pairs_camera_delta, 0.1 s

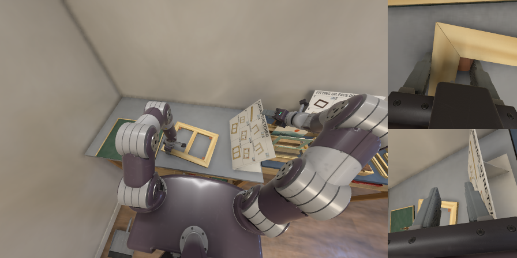R 400 -80 698, -28 -27 92, 86 35 36, 40. L -174 146 945, -19 48 86, 37 -77 52, 63. Base. Camera 882, 0 -56 -83

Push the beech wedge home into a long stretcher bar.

R: position x=+0 y=+0 z=+0 | L: position x=+0 y=+1 z=+0 rotation rx=-0.1 ry=-0.1 rz=-0.1 grip=+11 | base forward=+0 left=+0 turn_left=+0.0
